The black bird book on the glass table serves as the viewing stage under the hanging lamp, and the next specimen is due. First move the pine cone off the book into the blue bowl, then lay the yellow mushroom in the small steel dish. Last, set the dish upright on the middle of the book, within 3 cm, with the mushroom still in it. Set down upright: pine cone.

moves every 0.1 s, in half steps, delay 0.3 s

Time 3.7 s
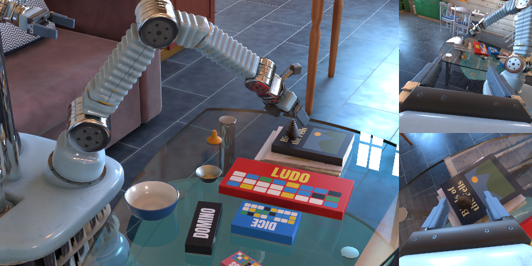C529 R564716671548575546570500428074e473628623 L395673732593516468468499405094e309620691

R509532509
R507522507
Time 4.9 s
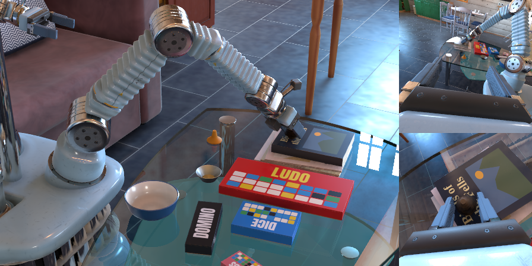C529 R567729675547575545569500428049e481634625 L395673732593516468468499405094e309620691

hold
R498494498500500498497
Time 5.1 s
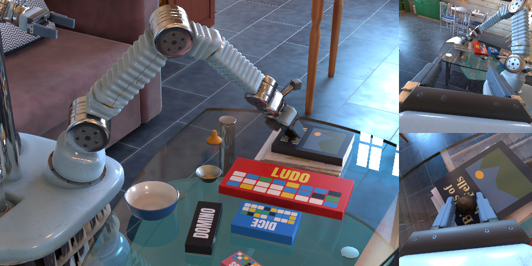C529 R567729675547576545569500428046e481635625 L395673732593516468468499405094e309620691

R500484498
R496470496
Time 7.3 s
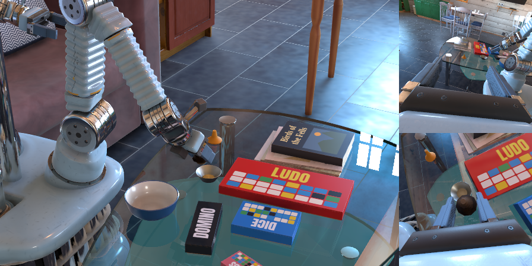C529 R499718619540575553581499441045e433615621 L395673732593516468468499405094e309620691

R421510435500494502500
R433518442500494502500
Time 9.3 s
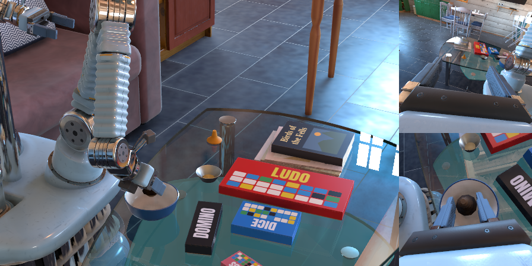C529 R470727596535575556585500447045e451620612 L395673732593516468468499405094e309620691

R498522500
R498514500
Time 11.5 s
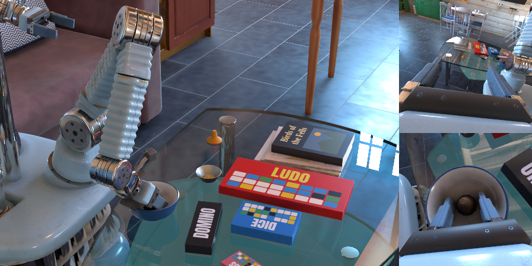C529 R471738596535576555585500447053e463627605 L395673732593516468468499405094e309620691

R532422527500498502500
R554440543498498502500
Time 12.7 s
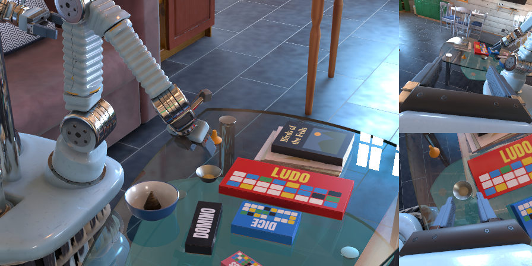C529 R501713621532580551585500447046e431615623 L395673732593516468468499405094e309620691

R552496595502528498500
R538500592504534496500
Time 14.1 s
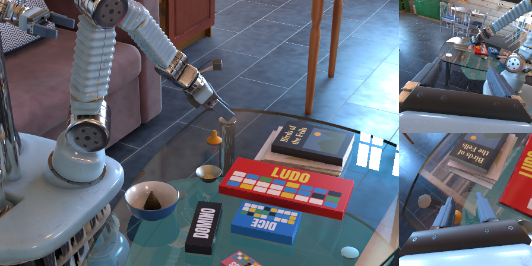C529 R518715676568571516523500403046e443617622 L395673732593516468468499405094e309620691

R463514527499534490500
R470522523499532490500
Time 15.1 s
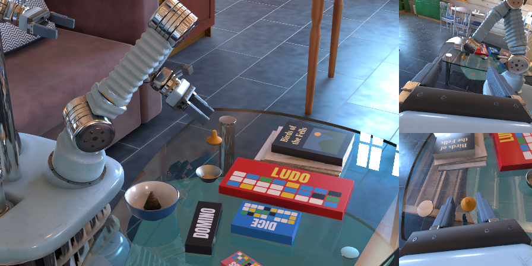C529 R505725687577561481476500403046e482636644 L395673732593516468468499405094e309620691

R508508497
R516518495
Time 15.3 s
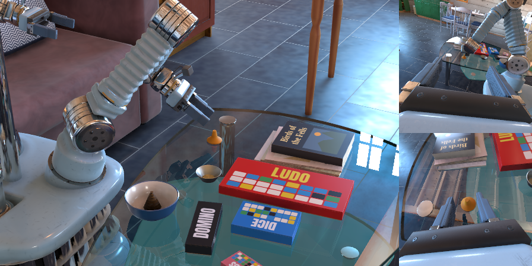C529 R505726687577561481476500403046e482636644 L395673732593516468468499405094e309620691

R520526496
R523532494
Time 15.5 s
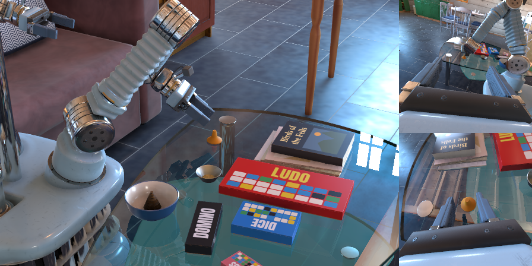C529 R506726687577561481476500403046e483636644 L395673732593516468468499405094e309620691

R521532494500502500479
R514524495
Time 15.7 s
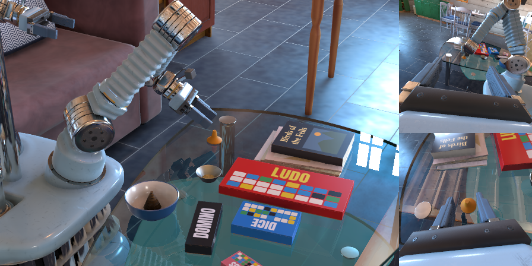C529 R508729687577561481476500403046e484638644 L395673732593516468468499405094e309620691

R508514497
R502504498
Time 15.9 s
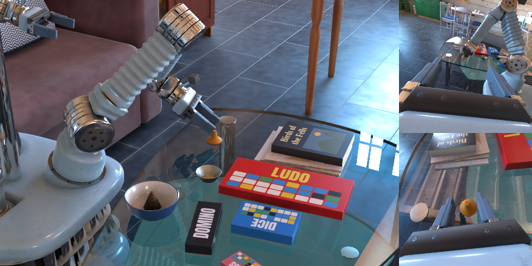C529 R510732686577561481476500403046e487640644 L395673732593516468468499405094e309620691

hold
hold
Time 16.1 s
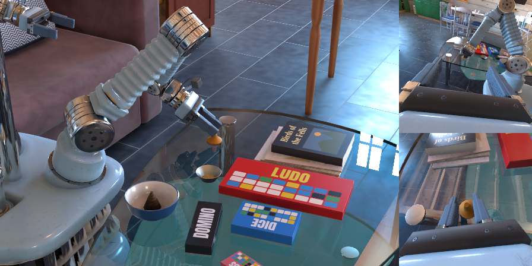C529 R511735686577561480475500403032e489643645 L395673732593516468468499405094e309620691

hold
hold
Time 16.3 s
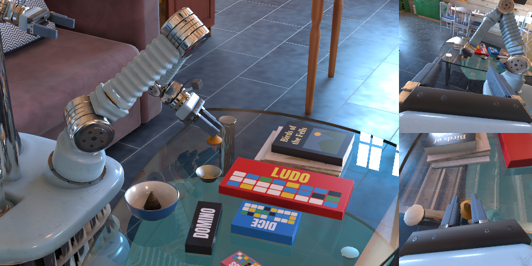C529 R512736686577561480475500403025e489643646 L395673732593516468468499405094e309620691

R500498500500500500497
R500498500500500500496
hold
R498496498500500498497
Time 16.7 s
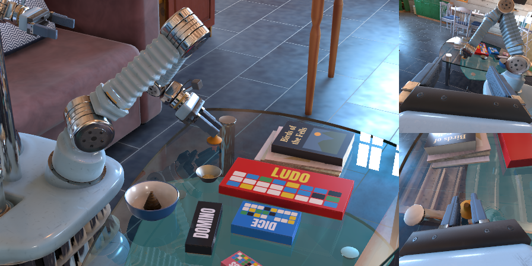C529 R512736686577561480475500403025e489643646 L395673732593516468468499405094e309620691

hold
R500496500500500500497
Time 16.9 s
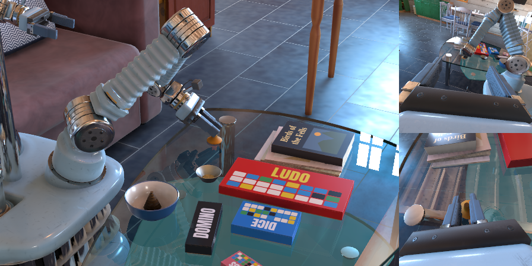C529 R512736686577561480475500403021e489643646 L395673732593516468468499405094e309620691

R500498500
R500498498500500500497
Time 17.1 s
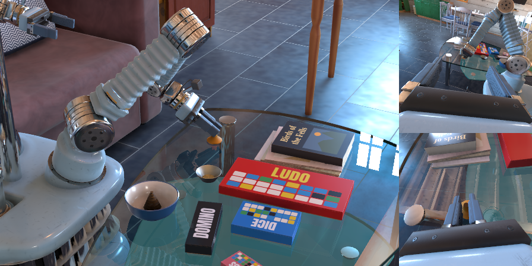C529 R512736686577561480475500403018e489643646 L395673732593516468468499405094e309620691

hold
hold
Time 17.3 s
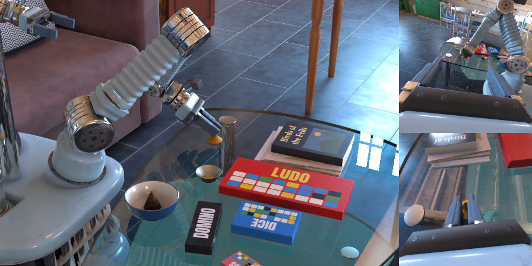C529 R512736686577561480475500403015e489643646 L395673732593516468468499405094e309620691

R498492500
R498482500
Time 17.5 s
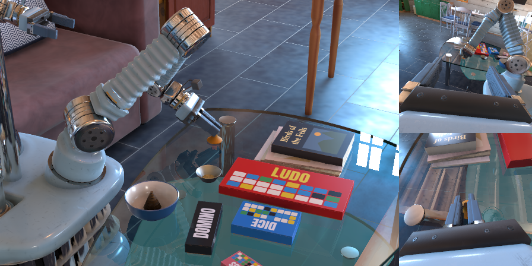C529 R512736686577561480475500403015e489643646 L395673732593516468468499405094e309620691

R499462494500502500500
R500442482500506500500
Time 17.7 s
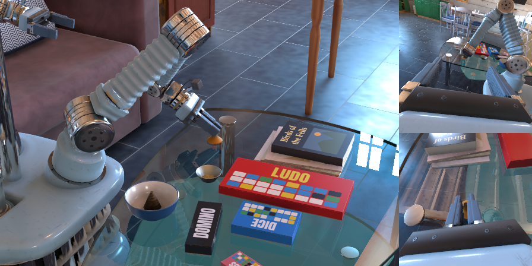C529 R512736686577561480475500403014e489643646 L395673732593516468468499405094e309620691

R497438464500516500500
R495450441500526498500
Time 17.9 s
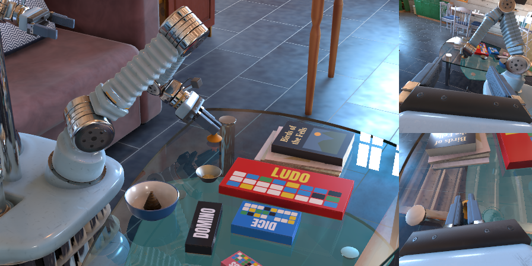C529 R512734686577561480475500403014e488642645 L395673732593516468468499405094e309620691

R494470427500532498500e475476470
R495486421500534498500
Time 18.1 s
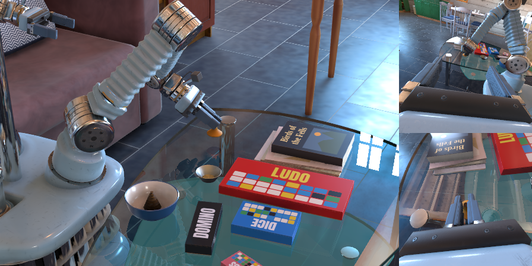C529 R512727683576561477472500404014e484638642 L395673732593516468468499405094e309620691

R495494419498536498500
R493498421498536500500
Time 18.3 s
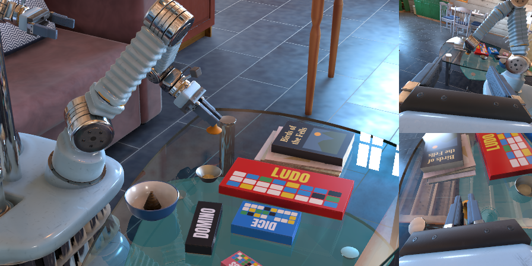C529 R511724678574561472465500406014e479633638 L395673732593516468468499405094e309620691

R493498421500536500500
R491498421500536498500
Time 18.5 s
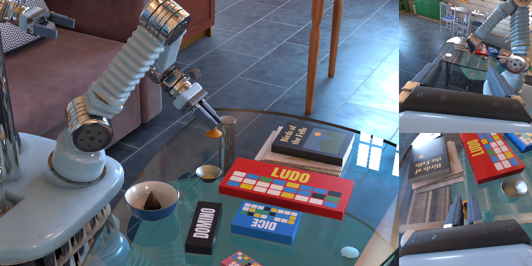C529 R511722668570560461451500413014e477631635 L395673732593516468468499405094e309620691

R491500423498534498500
R491502423498534500500
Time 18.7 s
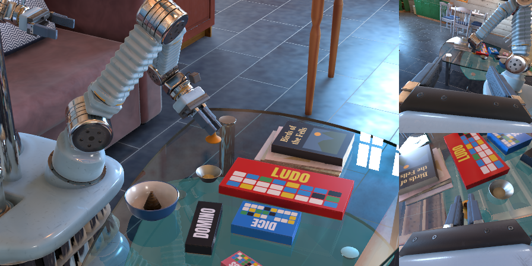C529 R510722660564560452440500420014e476630633 L395673732593516468468499405094e309620691

R492508429498532500500
R492514435498530500500
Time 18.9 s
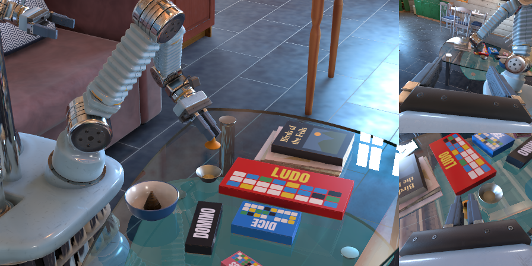C529 R509722652558559444430501429014e474628631 L395673732593516468468499405094e309620691

R494518451500522500500
R495518469500514500500
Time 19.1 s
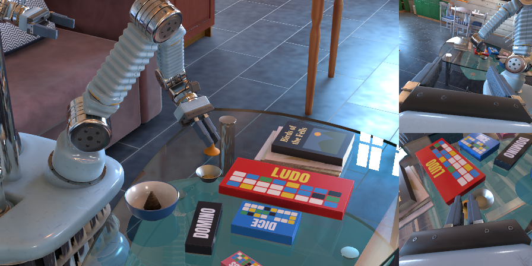C529 R508723643550559437421500438014e472627630 L395673732593516468468499405094e309620691

R497514486
hold
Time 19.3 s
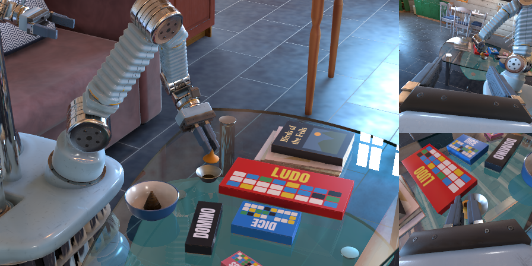C529 R507725637543559432416500446014e473628629 L395673732593516468468499405094e309620691

hold
hold
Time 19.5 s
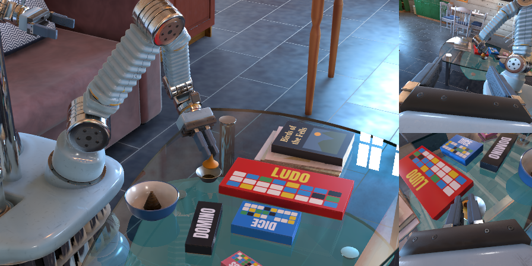C529 R507727635541559430414500450014e474629628 L395673732593516468468499405094e309620691

R498500500
R496502496500502498500
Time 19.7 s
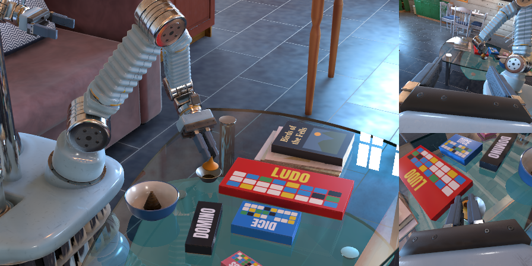C529 R507728634541559430414500450014e475629628 L395673732593516468468499405094e309620691

R497504494
R495506492
R495506492
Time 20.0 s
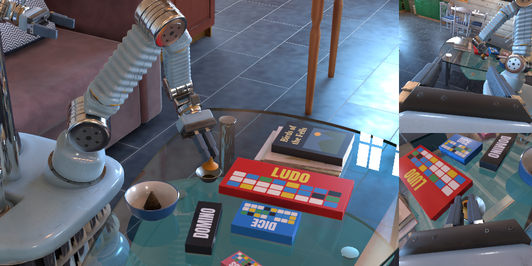C529 R507728634541559430414500450014e475629628 L395673732593516468468499405094e309620691

R495506493
R496506496e510508495
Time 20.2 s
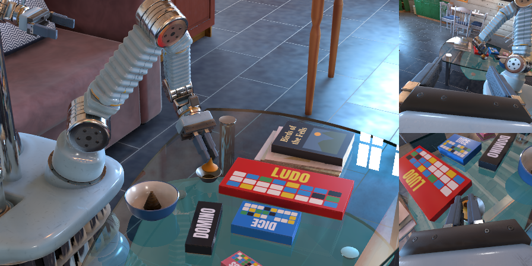C529 R507729634541558430413500450014e476630629 L395673732593516468468499405094e309620691

R498508498
R500510500
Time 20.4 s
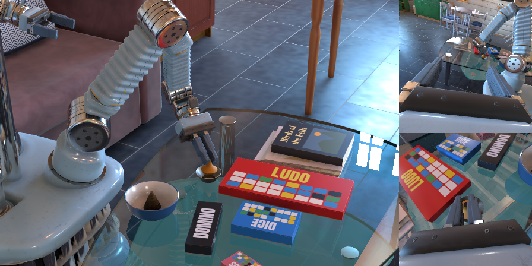C529 R506730633541558430413501450014e476630629 L395673732593516468468499405094e309620691

R500508500
R500508500
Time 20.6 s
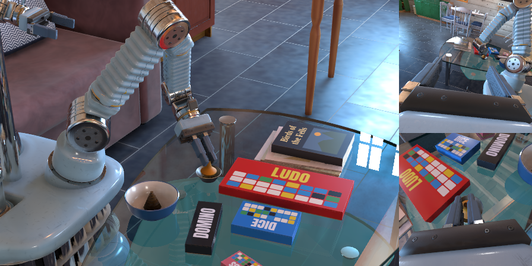C529 R506731632541558430413501450014e477631628 L395673732593516468468499405094e309620691

R498510500
R498510500
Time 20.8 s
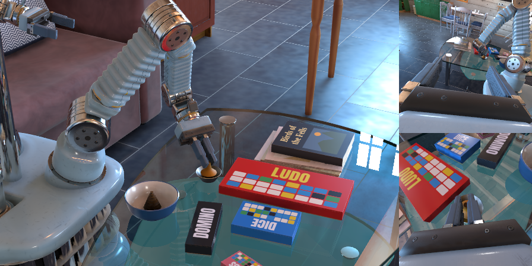C529 R506732632540558429413500450014e479632628 L395673732593516468468499405094e309620691

R500496498
R500496498
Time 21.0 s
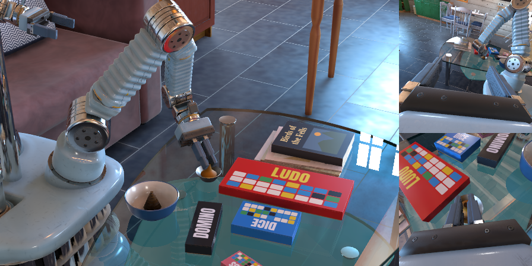C529 R506734633541558429413501451014e480633629 L395673732593516468468499405094e309620691

hold
hold
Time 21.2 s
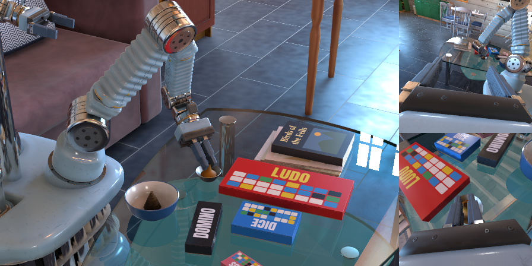C529 R506734633541558429413501450015e481634629 L395673732593516468468499405094e309620691

hold
hold
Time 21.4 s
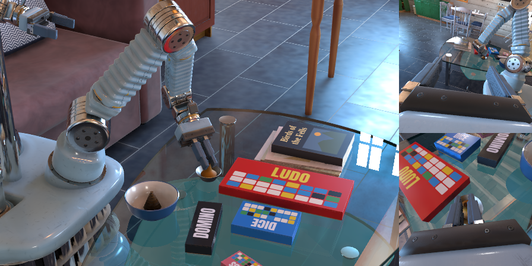C529 R506734632541558429413501450014e480633629 L395673732593516468468499405094e309620691

R500496500500500500540
R500496500500500500540
R498498500500500500540
R498498498502500500540
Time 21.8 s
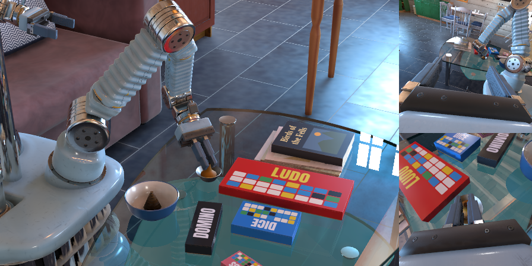C529 R506734632541558429413501450014e480633629 L395673732593516468468499405094e309620691

R498498498502500500540
R500496500500500500500
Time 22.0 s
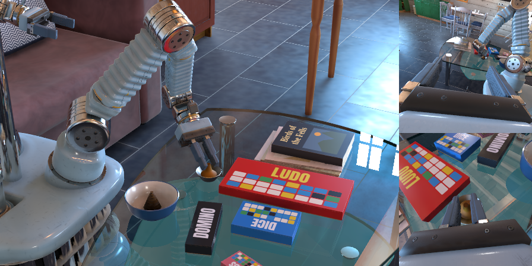C529 R506734633540558429413500450024e480633629 L395673732593516468468499405094e309620691

hold
hold
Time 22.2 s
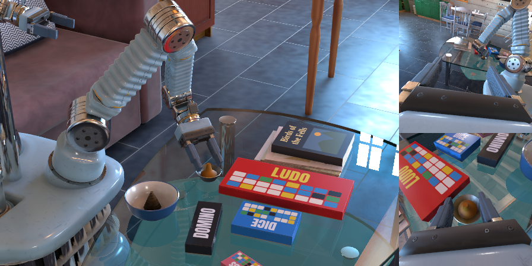C529 R506734632540559430413500450060e480633629 L395673732593516468468499405094e309620691

hold
hold
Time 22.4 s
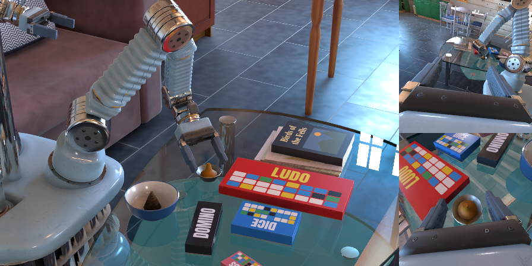C529 R506734632540559430413501450086e480633629 L395673732593516468468499405094e309620691

R498502500502500500500
R498508502502498502500
R498518502504496502500
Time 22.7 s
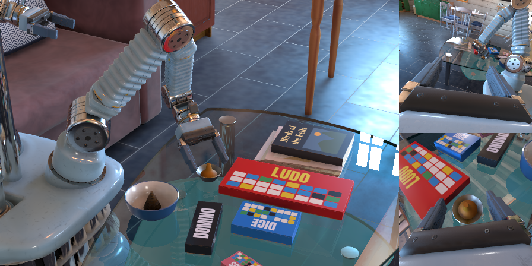C529 R506733633540559430413500450085e480633629 L395673732593516468468499405094e309620691

R498524504506496503494
R498522502504498502500
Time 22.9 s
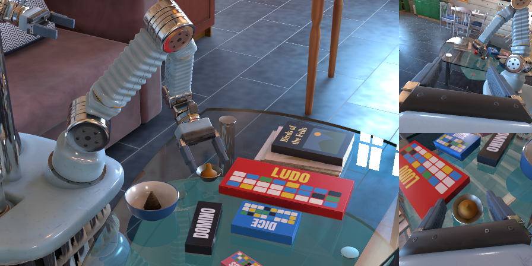C529 R506734633540559430413501450085e480633629 L395673732593516468468499405094e309620691

R498514502
hold
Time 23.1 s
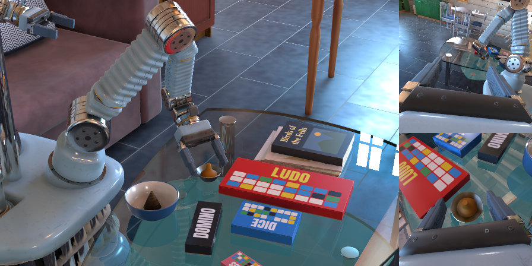C529 R506737633541560432414500449083e481634629 L395673732593516468468499405094e309620691

hold
hold
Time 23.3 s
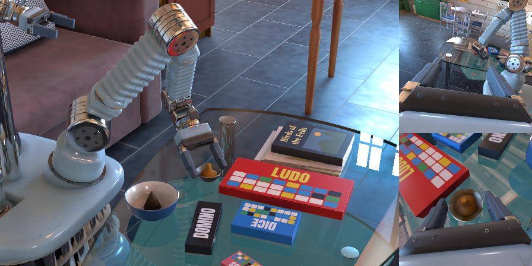C529 R506739633541561432414500449079e483635629 L395673732593516468468499405094e309620691

R500498498500500500497
hold
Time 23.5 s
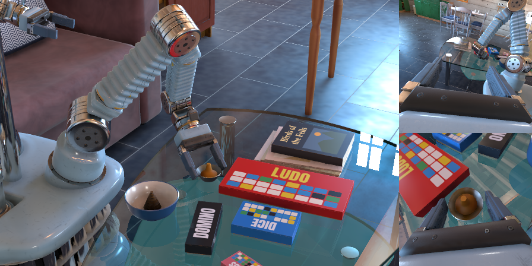C529 R506740633541561432414500449079e484636630 L395673732593516468468499405094e309620691

R498498500500500500497
hold
R500496500500500500497
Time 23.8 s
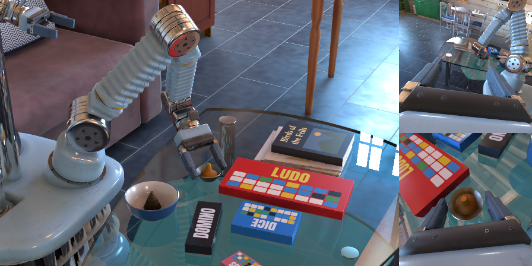C529 R506739633541562432414500449079e484636630 L395673732593516468468499405094e309620691

hold
R500498498500500500497
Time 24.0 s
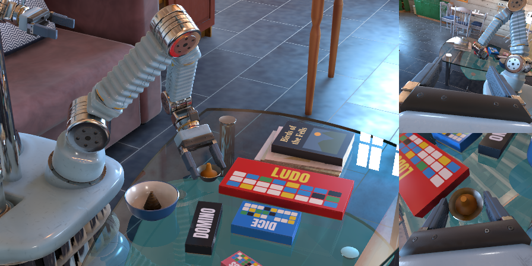C529 R506740633541561432414500449073e484636630 L395673732593516468468499405094e309620691

hold
R498498500500500500497
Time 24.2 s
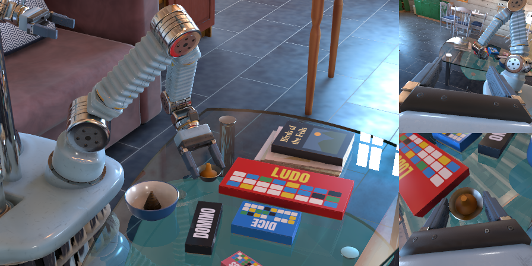C529 R505740634541561432414500448070e484636630 L395673732593516468468499405094e309620691

hold
R500490500
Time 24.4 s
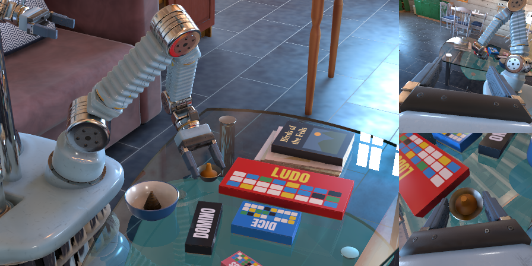C529 R506739633540561432414500449070e484636630 L395673732593516468468499405094e309620691

R500478498
R508458503502498500500
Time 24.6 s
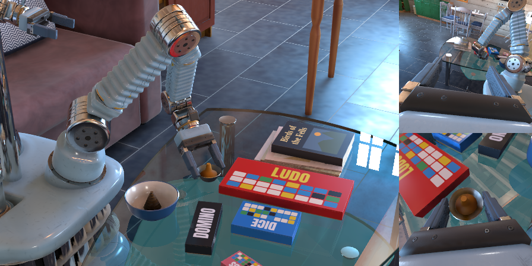C529 R506739634541561432414500449069e484636630 L395673732593516468468499405094e309620691

R519436508502492500500
R542428520500484500500
